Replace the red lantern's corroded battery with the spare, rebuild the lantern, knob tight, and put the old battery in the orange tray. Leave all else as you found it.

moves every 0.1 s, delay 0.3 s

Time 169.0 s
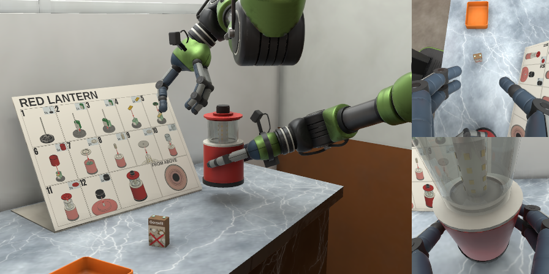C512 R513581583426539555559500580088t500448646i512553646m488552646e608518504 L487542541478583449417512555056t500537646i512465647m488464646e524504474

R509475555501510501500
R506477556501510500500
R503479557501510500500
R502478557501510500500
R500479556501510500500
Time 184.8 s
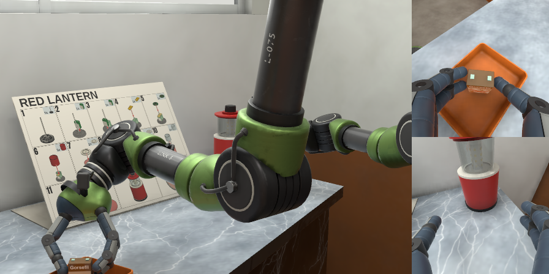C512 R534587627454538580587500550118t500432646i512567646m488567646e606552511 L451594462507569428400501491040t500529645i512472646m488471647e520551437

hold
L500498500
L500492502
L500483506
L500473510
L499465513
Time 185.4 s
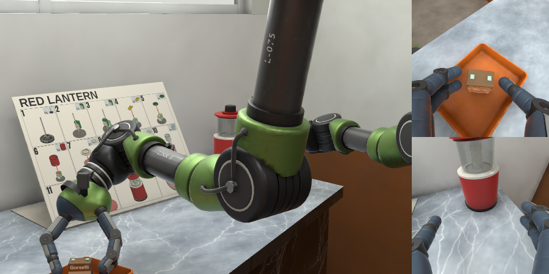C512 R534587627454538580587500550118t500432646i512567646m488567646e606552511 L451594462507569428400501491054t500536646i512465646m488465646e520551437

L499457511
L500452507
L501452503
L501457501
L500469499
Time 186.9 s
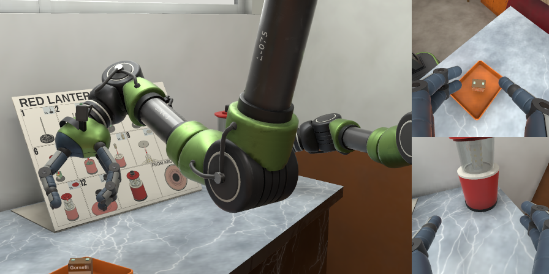C512 R534587627454538580587500550118t500432646i512567646m488567646e606552511 L451568467507569428400501491055t500536646i512465646m488465646e516550443

hold
hold
hold
hold
hold
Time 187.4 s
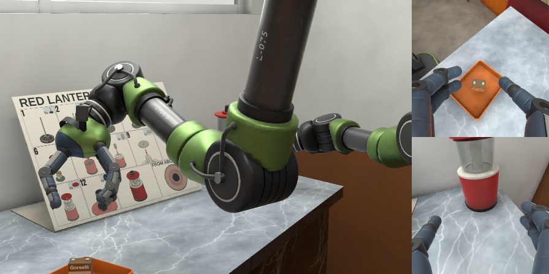C512 R534587627454538580587500550118t500432646i512567646m488567646e606552511 L451568467507569428400501491055t500536646i512465646m488465646e516550443

done
